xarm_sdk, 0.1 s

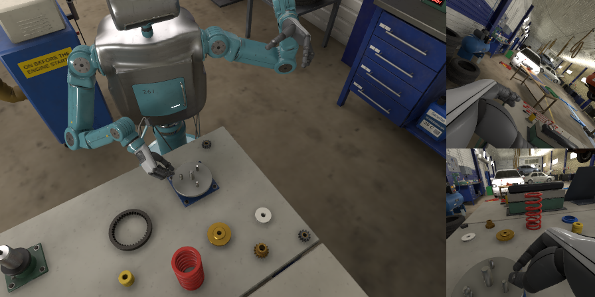R 472 -14 104, 9 70 -71, 99 -13 0, 0, tips 15 38 124, 16 57 126, 6 44 74. L 395 390 473, 68 -70 -20, -71 -70 7, 96, tips 15 12 123, 21 -106 124, 4 -106 125. Base. Camera 1084 30 1011, -58 14 -80, 24 97 0
right.set_servo_cartesian([471.9, -14.3, 104.2, -180.0, -44.8, 82.7])
right.set_gripper_position(0)
right.move_thumb(15.3, 38.0, 124.1)
right.move_index(16.0, 56.5, 125.6)
right.move_middle(6.4, 43.7, 74.0)
left.set_servo_cartesian([395.0, 390.2, 472.7, 162.0, -77.7, -27.5])
left.set_gripper_position(850)
left.move_thumb(15.1, 11.9, 123.1)
left.move_index(21.2, -105.6, 124.3)
left.move_middle(4.1, -106.2, 125.3)
base.move(0.0, 0.0, 0.0)

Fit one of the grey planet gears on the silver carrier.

right.set_servo_cartesian([471.2, -15.6, 103.6, -180.0, -44.8, 82.7])
right.move_thumb(15.3, 37.0, 124.1)
right.move_index(16.5, 56.0, 125.6)
right.move_middle(6.4, 43.7, 74.2)
